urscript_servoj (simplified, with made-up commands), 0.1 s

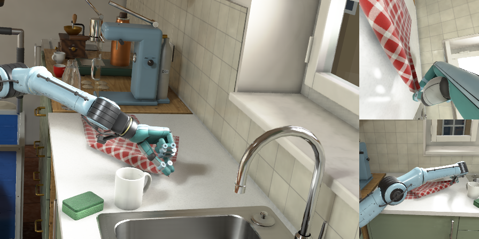R joints -36 47 5 41 56 57 -124, 950 700 61, 48 49 -73, -61 78 12, 0, tips 18 46 149, 19 64 150, 8 53 75, -12 51 67, -26 50 61. Camera 2249 284 711, -89 30 -34, 28 95 11
servoj([-0.6238, 0.8230, 0.0930, 0.7085, 0.9731, 0.9938, -2.1618])
rq_move(255)
set_thumb([0.018, 0.046, 0.149])
set_index([0.019, 0.064, 0.150])
set_middle([0.008, 0.053, 0.075])
set_ring([-0.012, 0.051, 0.067])
set_little([-0.026, 0.050, 0.061])

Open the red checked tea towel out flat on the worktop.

servoj([-0.6241, 0.8216, 0.1006, 0.7104, 0.9849, 0.9784, -2.1877])
set_thumb([0.019, 0.062, 0.144])
set_index([0.021, 0.050, 0.145])
set_ring([-0.013, 0.051, 0.067])
